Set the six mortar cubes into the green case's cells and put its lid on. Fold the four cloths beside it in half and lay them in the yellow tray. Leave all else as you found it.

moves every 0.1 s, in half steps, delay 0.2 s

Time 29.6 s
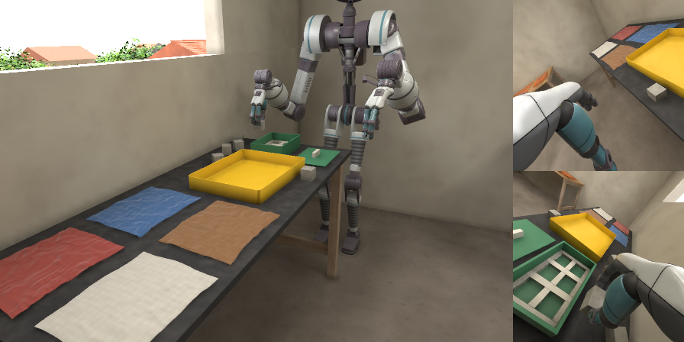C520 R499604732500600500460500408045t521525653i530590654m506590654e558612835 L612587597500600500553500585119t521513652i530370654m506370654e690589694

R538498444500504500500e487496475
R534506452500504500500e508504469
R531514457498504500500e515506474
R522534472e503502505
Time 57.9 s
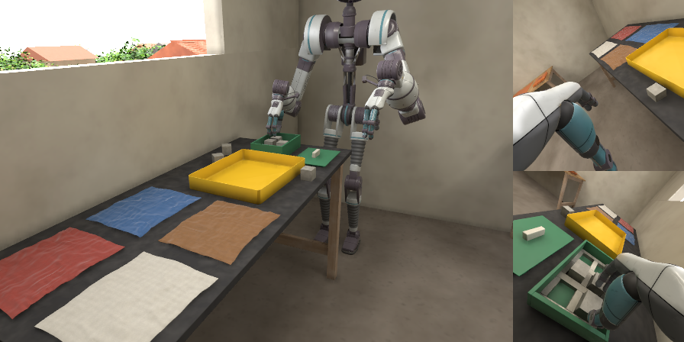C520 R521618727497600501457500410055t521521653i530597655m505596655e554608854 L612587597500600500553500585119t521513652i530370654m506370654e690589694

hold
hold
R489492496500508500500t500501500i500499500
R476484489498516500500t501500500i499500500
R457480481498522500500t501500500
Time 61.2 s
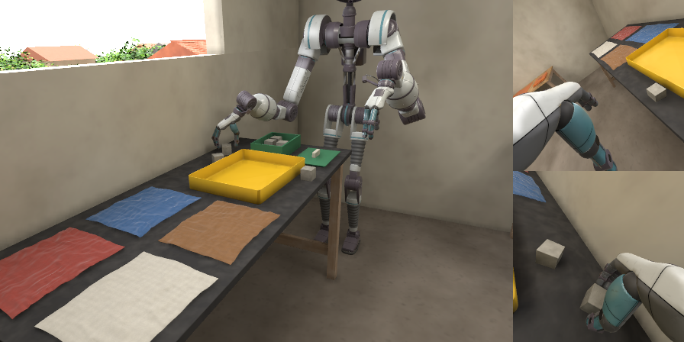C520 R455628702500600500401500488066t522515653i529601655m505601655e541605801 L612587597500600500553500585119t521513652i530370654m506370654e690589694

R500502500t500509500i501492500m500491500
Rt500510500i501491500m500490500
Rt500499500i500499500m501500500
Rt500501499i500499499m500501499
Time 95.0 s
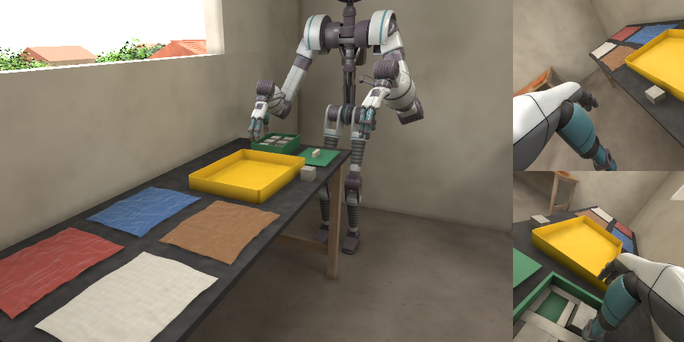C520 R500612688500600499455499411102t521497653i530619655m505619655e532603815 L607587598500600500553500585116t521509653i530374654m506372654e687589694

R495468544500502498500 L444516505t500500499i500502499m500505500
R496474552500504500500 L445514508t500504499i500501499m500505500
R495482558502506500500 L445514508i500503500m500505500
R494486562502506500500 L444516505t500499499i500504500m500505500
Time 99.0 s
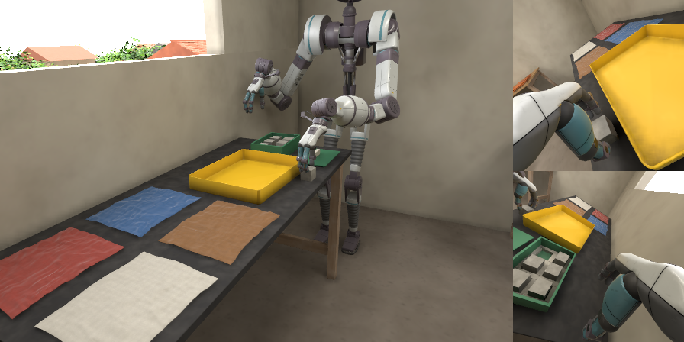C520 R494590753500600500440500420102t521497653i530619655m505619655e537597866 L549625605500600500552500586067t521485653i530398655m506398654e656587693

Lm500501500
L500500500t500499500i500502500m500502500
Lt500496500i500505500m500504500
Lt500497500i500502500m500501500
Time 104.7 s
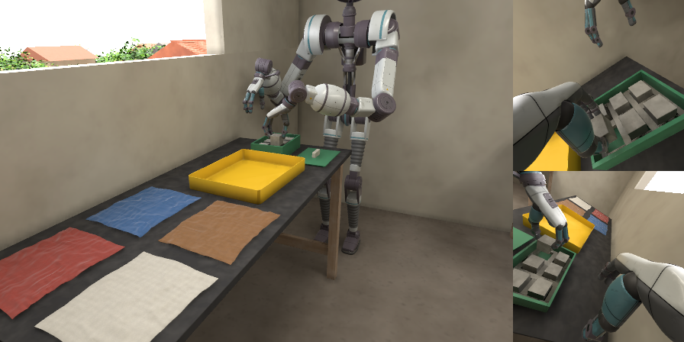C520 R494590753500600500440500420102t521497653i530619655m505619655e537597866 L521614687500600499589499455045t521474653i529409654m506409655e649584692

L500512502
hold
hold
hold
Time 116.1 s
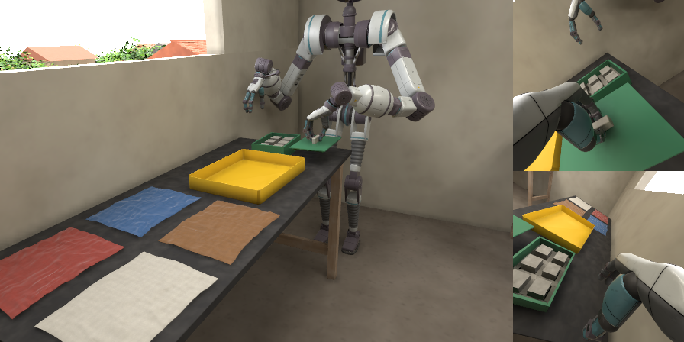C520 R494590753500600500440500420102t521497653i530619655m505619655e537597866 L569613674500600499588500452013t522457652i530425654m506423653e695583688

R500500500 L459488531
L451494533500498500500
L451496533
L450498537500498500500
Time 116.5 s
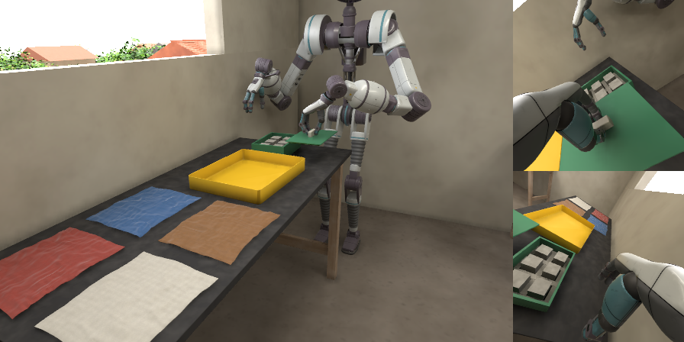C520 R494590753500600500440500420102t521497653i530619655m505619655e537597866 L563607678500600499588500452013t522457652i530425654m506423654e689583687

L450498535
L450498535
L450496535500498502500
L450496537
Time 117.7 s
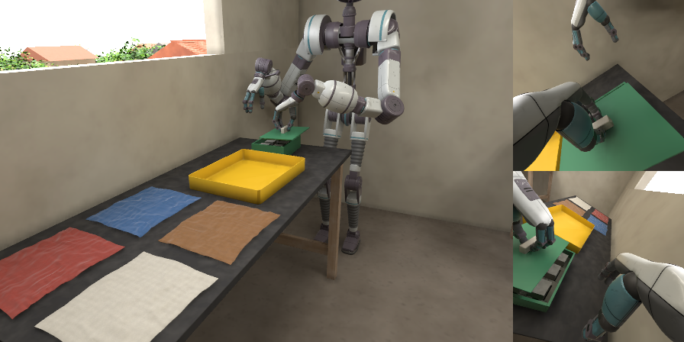C520 R494590752500600500440500420102t521497653i530619655m505619655e537597866 L531607700500600500590499456013t522457652i530425654m506423654e659587693

L474514519
L486518511
L495516503500498500500
L500510500
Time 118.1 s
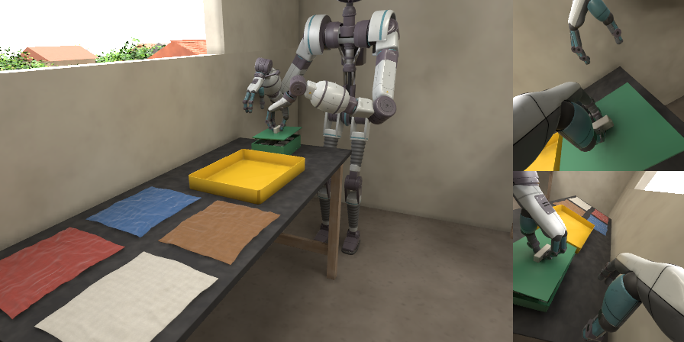C520 R494590753500600500440500420102t521497653i530619655m505619655e537597866 L523608706500600499590500456013t522457652i530425654m506423654e651587695

Lt503483495
hold
hold
L500498500t502481494i500514496m500507497
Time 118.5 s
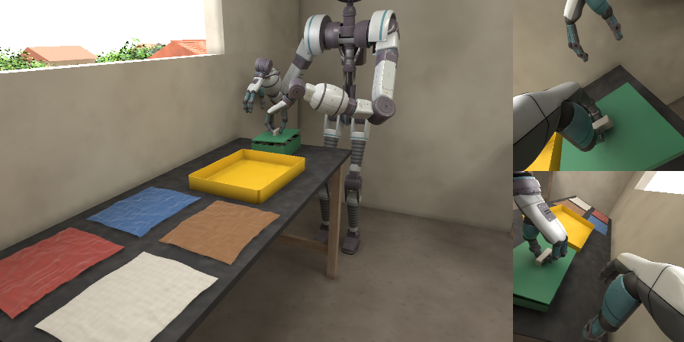C520 R494590752500600500440500420102t521497653i530619655m505619655e537597866 L522612707500600500590499457013t522457652i530425654m506423654e651588697

L500498500500500502500
L500502502497500504500
L502504502497498505500
L502506502497498504500
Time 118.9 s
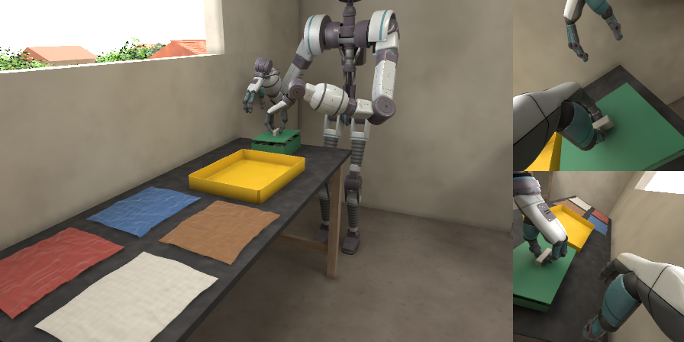C520 R494590753500600500440500420102t521497653i530619655m505619655e537597866 L522612707500600499590500457013t522457652i530425654m506424654e652589697

L500504500
L500504500
L500504500
L500504500
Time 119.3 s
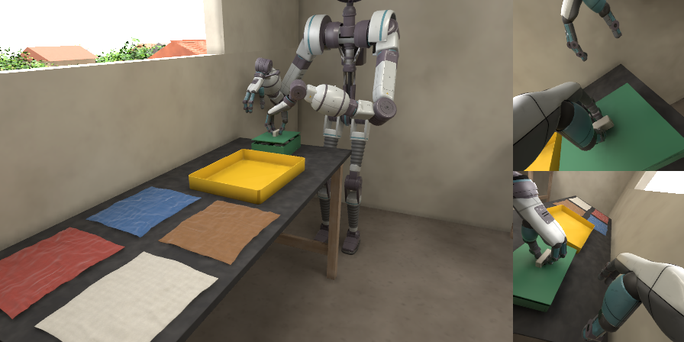C520 R494590753500600500440500420102t521497653i530619655m505619655e537597866 L522613707497600498591501458013t522457652i530425654m506424654e653590698

L500504500
L502504500
L502504500
L500504500
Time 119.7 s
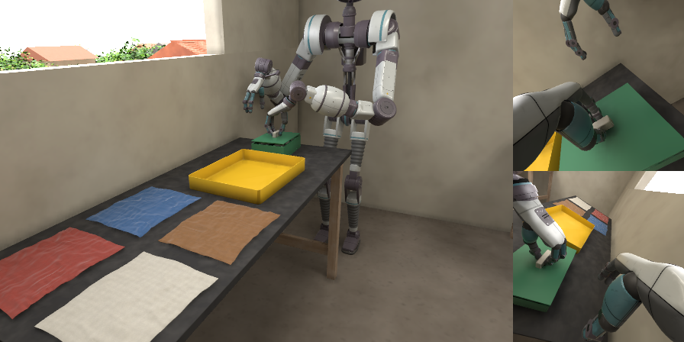C520 R494590753500600500440500420102t521497653i530619655m505619655e537597866 L522614707497600498591501458013t522457652i530425654m506424654e653590698

L500504502
L500502502
L500502500
L500502500
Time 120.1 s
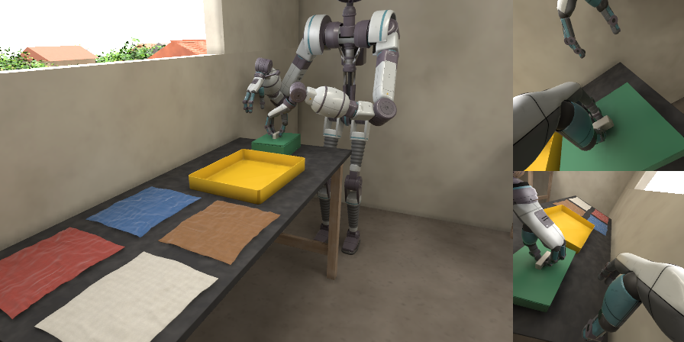C520 R494590753500600500440500420102t521497653i530619655m505619655e537597866 L522616707498600498591501458013t522457652i530425654m506424654e654590698

L500504500
hold
hold
L500506500
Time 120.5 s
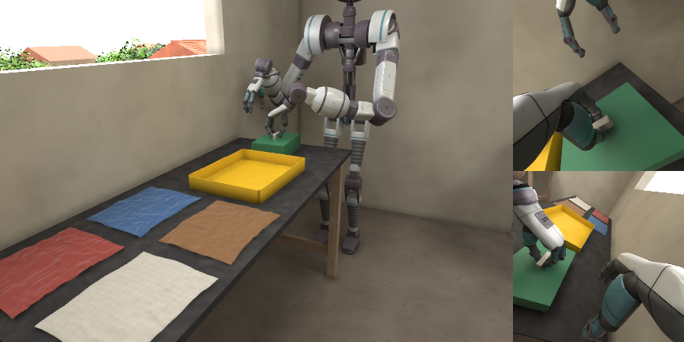C520 R494590753500600500440500420102t521497653i530619655m505619655e537597866 L522617707497600498591501458013t522457652i530425654m506424654e654590699

L500508500
L502510500
L502514498
hold
L500516498
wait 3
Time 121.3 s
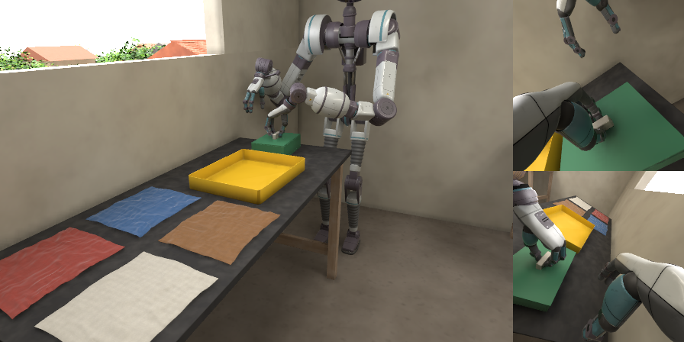C520 R494590753500600500440500420102t521497653i530619655m505619655e537597866 L522617707497600498591502458012t522457652i530425654m506424653e654591699

L502510498
L502508498t502486495i499510496m500505498
Lt501495499i500504499m500502500
L500508498t500501500i500499500m500499500
hold
Li500499500m500499500
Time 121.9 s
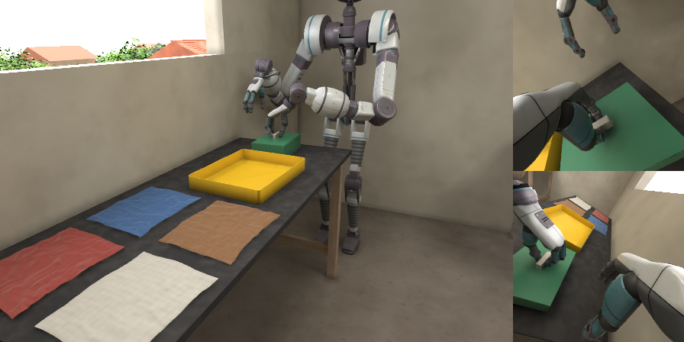C520 R494590753500600500440500420102t521497653i530619655m505619655e537597866 L522617707497600498591502458013t522458652i530425654m506424653e654591699

Lt500501500i500499500m500499500
Lt500503500i500497500m500497500
Lt500509500i500492500m500492500
Lt499512500i500489500m500492500
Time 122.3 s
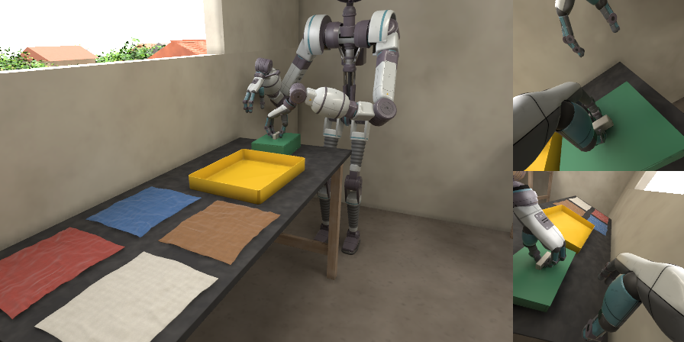C520 R494590753500600500440500420102t521497653i530619655m505619655e537597866 L522617707497600498591501458017t522459652i530423654m506422654e654591699

Lt499513501i499489500m500495501
Lt499511501
hold
L502502500t500509501m500497500
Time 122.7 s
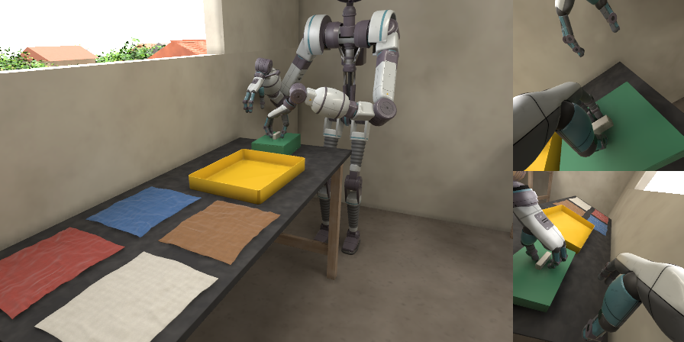C520 R494590753500600500440500420102t521497653i530619655m505619655e537597866 L522617707497600498591501458037t521470652i530411654m506414654e654591699

L502490500t500509501m500496500
L502476498m500496500
L500458498t500502500i500497501m500495500e491492494
L500452500t500498500
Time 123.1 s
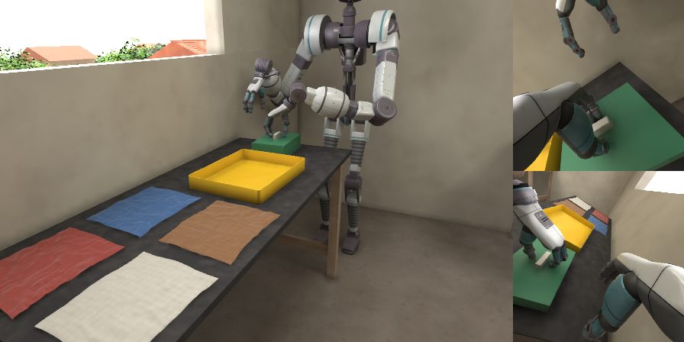C520 R494590753500600500440500420102t521497653i530619655m505619655e537597866 L522616707498600497591501458049t521480654i529410654m506411655e654590698

L500466502t500497500
hold
Lt500498500
hold
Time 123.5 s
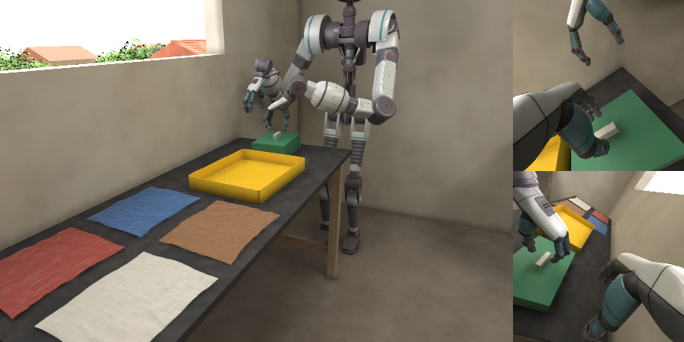C520 R494590753500600500440500420102t521497653i530619655m505619655e537597866 L522608707497600497591501458052t521479654i529407655m506407655e652589697

hold
hold
R507498487t500501500 L509492498
R514500470500496500500t500505501i500497501m500498500 L519484496500502500500t500501500m500499500
R522502451500492500500t500502500i500498500m500497500 L532474492502502498500i500499500m500498500
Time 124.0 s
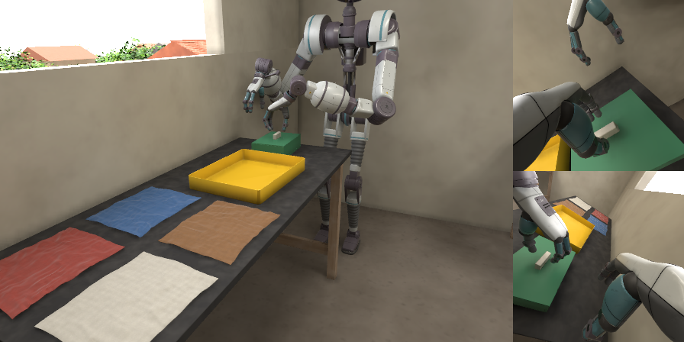C520 R494590752500600500440500420102t521497653i530619655m505619655e537597866 L522608707497600498591501458050t521477654i529407655m506407655e652589697

R528504440502490500500i499500500m501500500 L542468492502504498500m500499500
R533500435500488500500t500505500i500497500m500499500 L544464492502504498500t500503500i500497500m500498500
R537500434500484500500t500501500i500499500m500497500 L544464492t500501500i500499500m501500500
R542500433500482500500t500503500i500497500m500495500 L546466495503504496500t500503500i500497500m500497500
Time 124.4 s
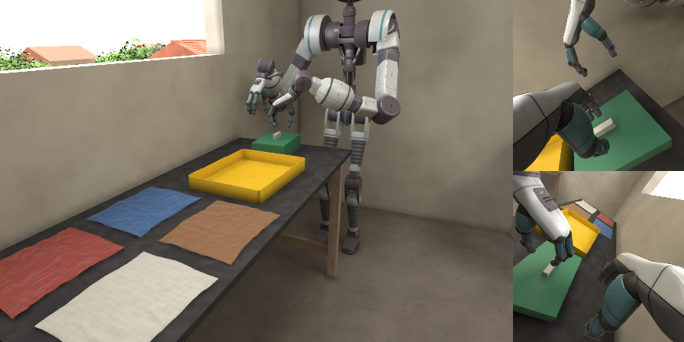C520 R499590742500600500445500417098t521499654i530618655m506617655e533598858 L529602705498600498590501456052t521478654i529406655m505405655e656588694

R546500432500480500500t500502500i500496500m500495500 L548470495503504496500t500501500i500500499m500499500
R550500432498476498500i500497500m500495500 L550478496502504498500t500503500i500497500m500497500
R552500431498474498500t500503500i500496500m500495500e496506440 L553484498502504498500i500498500
R552500431498476500500m500495500e498506436 L556490503500506498500
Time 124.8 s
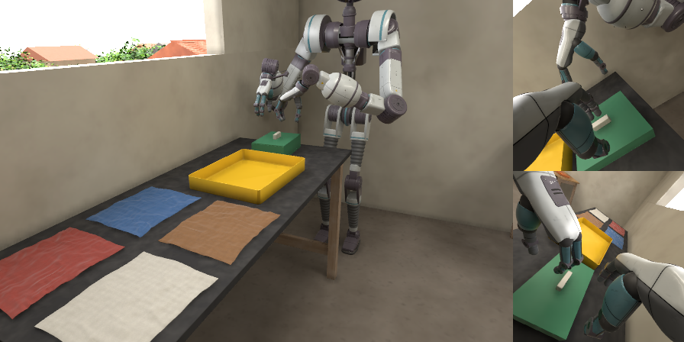C520 R508590727499600501457501410089t521503654i530613655m506612655e529599846 L539594704499600499589501454056t521480654i529404655m506403655e663586690

R552498433498476500500t500504500i500496500m500495500e496504436 L556496505500506498500
R552502435500474500500m500496500e496502440 L558502507502506498500
R551500439500474500500t500504500i500497500m500496500 L558500507502506498500
R553500447498474498500i500497500 L558498505500506500500
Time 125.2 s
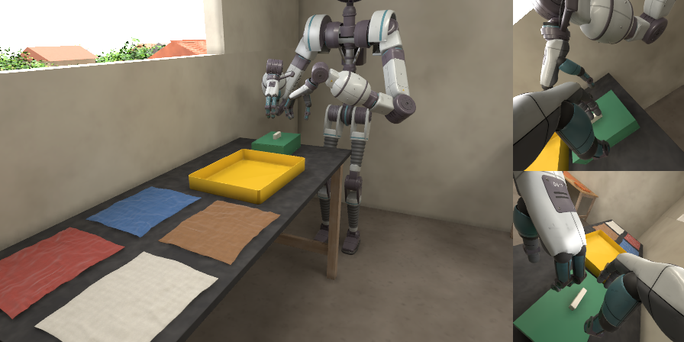C520 R520590712500600501474501403081t521506654i530609655m506606655e527600832 L551593705499600500587500450060t521482654i530402655m506402655e673585689

R555504458498472498500m500497500 L560502508500506498500
R556504466498470500500t500503500i500497500 L560502508500506498500
R556502472498470500500i500497500 L558498507500506500500e552500506
R556504476500470498500t500503500i500497500 L558502507500506500500
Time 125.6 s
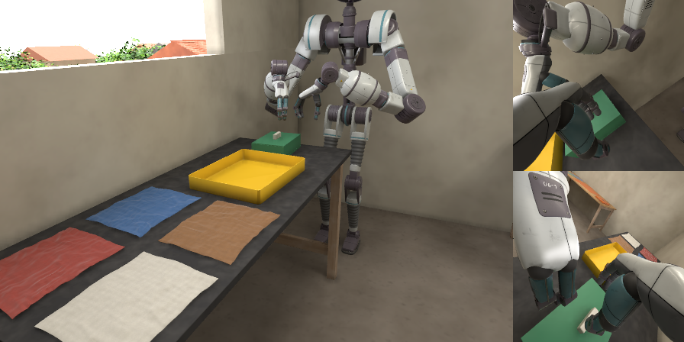C520 R531591701499600501494501400075t521509654i530606655m506602655e526600822 L564593706500600500584500446060t521482654i530402655m506402655e685585689

R556506476500468498500t500503500i500497500m500499500 L558502507502506498500
R556502474498468500500t500503500i500496500 L558500503502506498500
R556504474500470500500t500503500m500498500 L558500505500506498500
R556504474500470498500t500503500e510498461 L558502507500506498500
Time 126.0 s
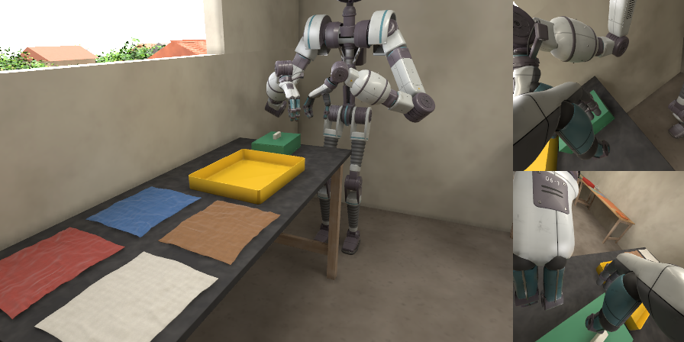C520 R543591696499600500518501402069t521513654i530602655m506601655e526599815 L577593708499600500582501443060t521482654i530402655m506402655e697585690

R556504474500470498500m500498500 L558500507500506500500
R558504475500470498500t500500499i500498500 L558502505500506500500
R560504475500470500500i500499500 L560504506500506498500
R566506476498470500500t500506499i500495499m500497499 L558502503502506498500
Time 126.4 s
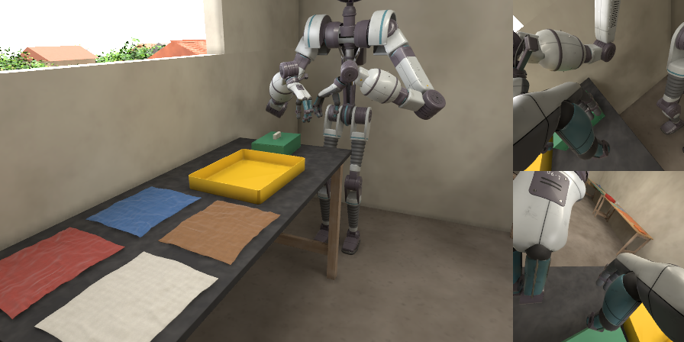C520 R554592691499600500537501407064t521516654i530600655m506600655e527598807 L587593709499600499580500440060t521482654i530402655m506402655e709581691

R572506477498470498500t500502500i500500499m500500499 L558504503502506500500
R576508478500472498500e525502454 L558508503500506500500
R578506477500474500500i500502500m500501500e530502451 L557508501500506498500
R573508480500476500500 L551508500500506498500
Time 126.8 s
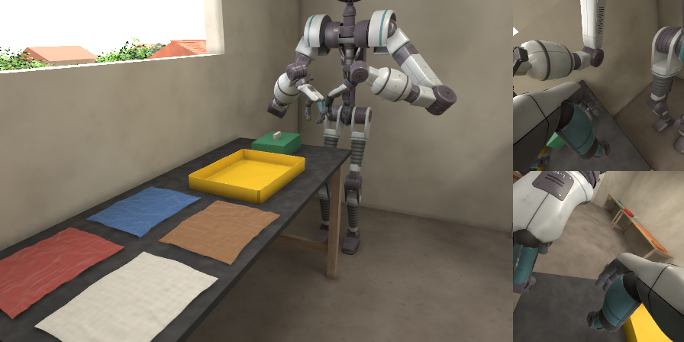C520 R570594685499600500559500419059t522518653i530597654m506598654e529598798 L602594710499600500576501436060t521482654i530402655m506402655e723577693

R560506483500480500500 L543506500e544482515
R543504490500486498500 L530506502500502500500
R528504493500490498500 L520504502
R515500497 L508500500500502500500
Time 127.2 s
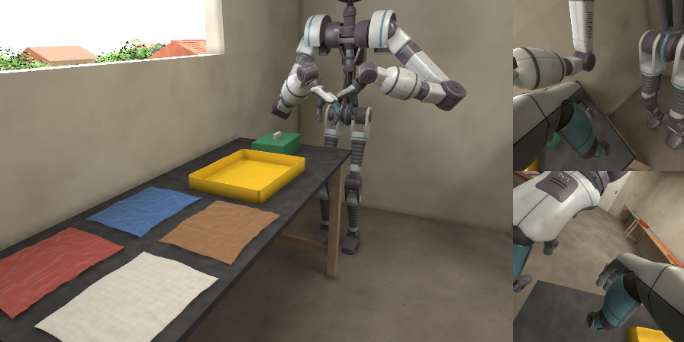C520 R584595681498600500571501430061t521518653i530599654m506598654e534598789 L612595710500600500574500433060t521482654i530402655m506402655e735572696

L502500500
hold
L500500500
hold
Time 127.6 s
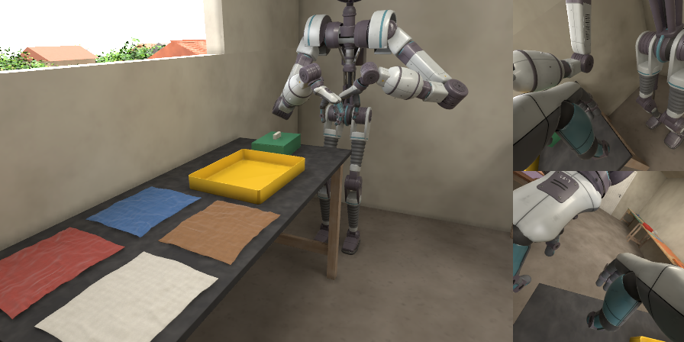C520 R587595680499600500573501432061t521518653i530598654m506598654e535598787 L614596710499600500574500432060t521482654i530402655m506402655e738570697

hold
R500502500
L500498498
hold
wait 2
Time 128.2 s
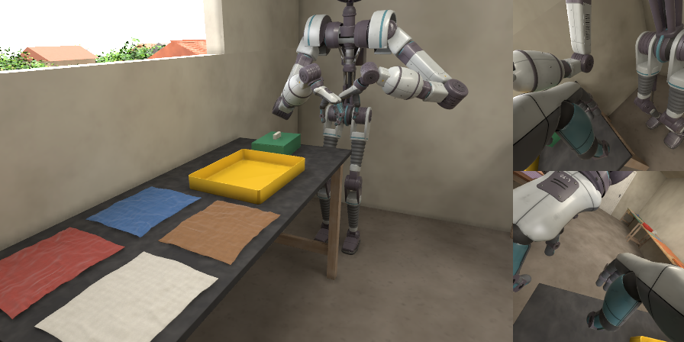C520 R587595680499600500573501432061t521518653i530598654m506598654e535598787 L614595710500600500574500432060t521482654i530402655m506402655e738570697

hold
B500502498
B501505497
B501508495
B501510493
B501512491
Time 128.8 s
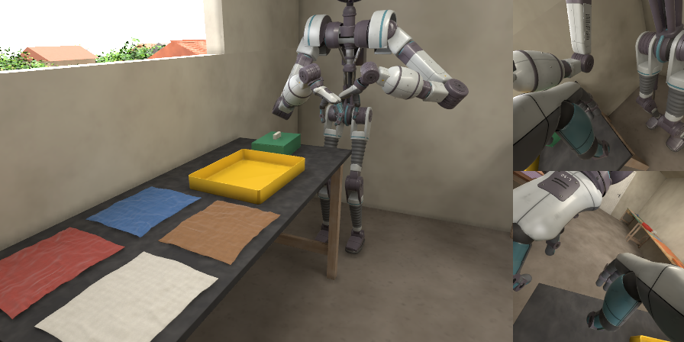C520 R587595680499600500573501432061t521518653i530598654m506598654e536598787 L614595709500600500573500432060t521482654i530402655m506402655e738570696

B502515490
B502517488
B502519486
B503521485
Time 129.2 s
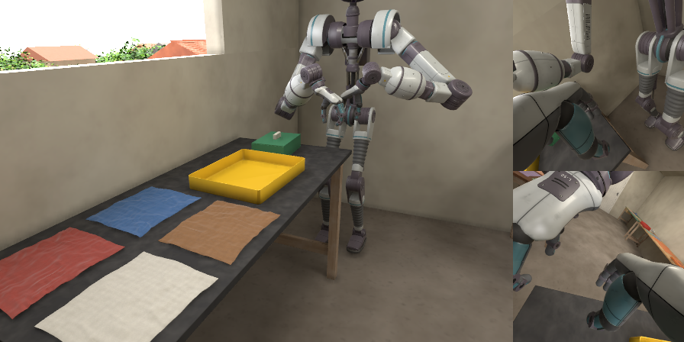C520 R588595678499600500571501430061t521518653i530598654m506598654e540598786 L616595707500600500572500430060t521482654i530402655m506402655e740570690

B503524483
L500500500 B503526482
B504528481
B504529479
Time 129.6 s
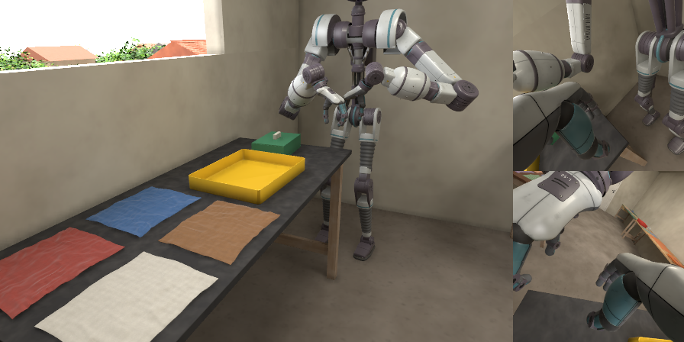C520 R590595674499600500568501427061t521518653i530598654m506598654e546598784 L619595702500600500568500427060t521482654i530402655m506402655e742570680

B504531478
B504533477
B505534476
B505535475
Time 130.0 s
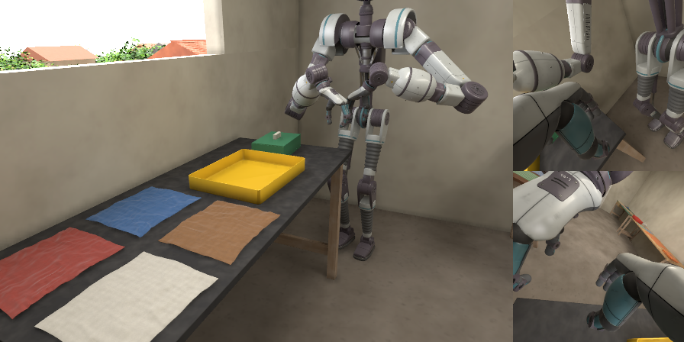C520 R592595669499600500563501423061t521518653i530598654m506598654e555598782 L623595695500600500564500423060t521482654i530402655m506402655e744570665

B505537474
B505538473
B505538473
B505539472
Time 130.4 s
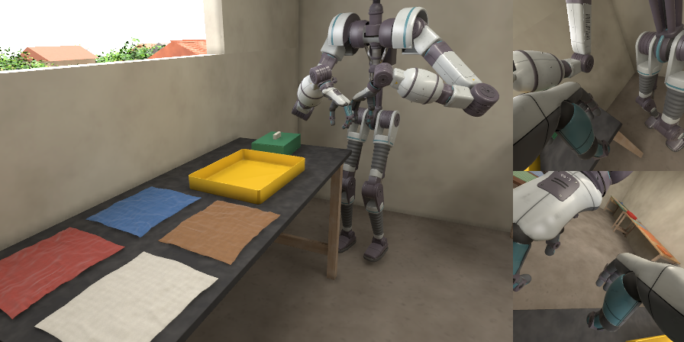C520 R594595663499600500558501419061t521518653i530598654m506598654e566598778 L626595687500600500559500419060t521482654i530402655m506402655e745570647

B506540472
B506541471
B506541471
B505541471
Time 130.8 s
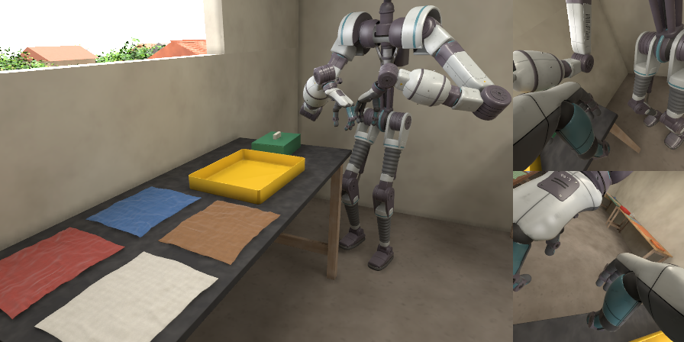C520 R596595655499600500551501414061t521518653i530598654m506598654e577598772 L630595676500600500551500414060t521482654i530402655m506402655e745570628

B505540471
B506540471
B506540472
B505540472
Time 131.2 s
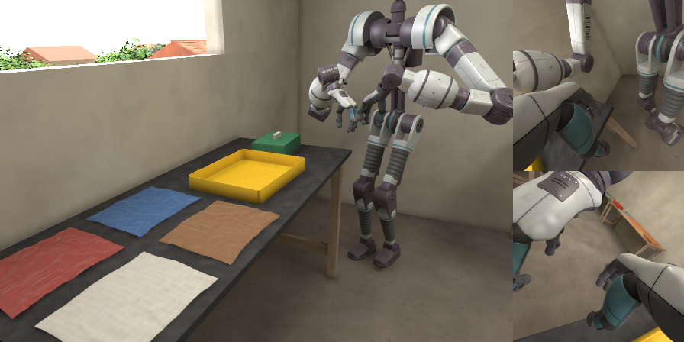C520 R597595647499600500543501410061t521518653i530598654m506598654e589598766 L633595665500600500543500410060t521482654i530402655m506402655e744570607

B505540472
B505539473
B505537474
B505536475
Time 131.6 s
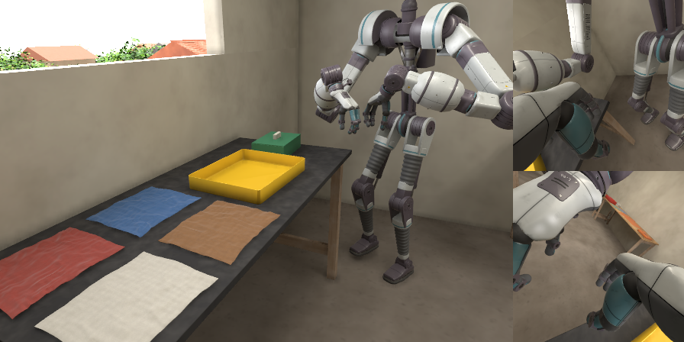C520 R598595640499600501535501406061t521518653i530598654m506598654e600598758 L635595654500600500536500407060t521482654i530402655m506402655e740570587

B505535475
B505534476
B504532477
B504531478
